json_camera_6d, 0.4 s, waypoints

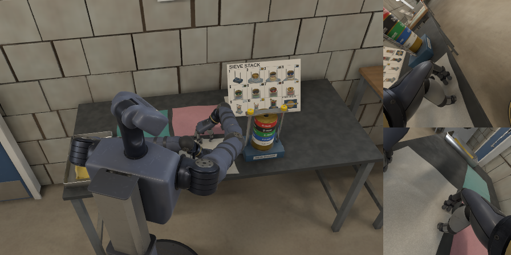R 63 71 1821, 1 72 69, -99 10 -9, 36, tips 15 9 124, 24 59 126, 7 61 125, -10 40 66, -21 39 60. L 92 209 1674, 6 72 69, -99 14 -6, 37, tips 14 -10 124, 24 -65 126, 6 -58 125, -10 -40 66, -22 -39 60. Base. Camera 1324, -3 -72 -69
{"right": {"position": [0.063, 0.071, 1.821], "rotation": [0.137, 0.682, -0.718, -0.990, 0.102, -0.093], "gripper": 0.036, "thumb": [0.015, 0.009, 0.124], "index": [0.024, 0.059, 0.126], "middle": [0.007, 0.061, 0.125], "ring": [-0.010, 0.040, 0.066], "little": [-0.021, 0.039, 0.060]}, "left": {"position": [0.092, 0.209, 1.674], "rotation": [0.138, 0.679, -0.721, -0.989, 0.136, -0.061], "gripper": 0.037, "thumb": [0.014, -0.010, 0.124], "index": [0.024, -0.065, 0.126], "middle": [0.006, -0.058, 0.125], "ring": [-0.010, -0.040, 0.066], "little": [-0.022, -0.039, 0.060]}, "base": [0.000, 0.000, 0.000]}

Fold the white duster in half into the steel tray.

{"right": {"position": [0.063, 0.072, 1.823], "rotation": [0.137, 0.681, -0.719, -0.991, 0.100, -0.094], "gripper": 0.026, "thumb": [0.015, 0.011, 0.124], "index": [0.024, 0.049, 0.125], "middle": [0.007, 0.055, 0.125], "ring": [-0.010, 0.040, 0.066], "little": [-0.022, 0.039, 0.059]}, "left": {"position": [0.091, 0.211, 1.676], "rotation": [0.138, 0.678, -0.722, -0.989, 0.133, -0.064], "gripper": 0.027, "thumb": [0.015, -0.011, 0.124], "index": [0.024, -0.055, 0.125], "middle": [0.006, -0.050, 0.125], "ring": [-0.010, -0.040, 0.066], "little": [-0.021, -0.039, 0.059]}, "base": [0.000, 0.000, 0.000]}
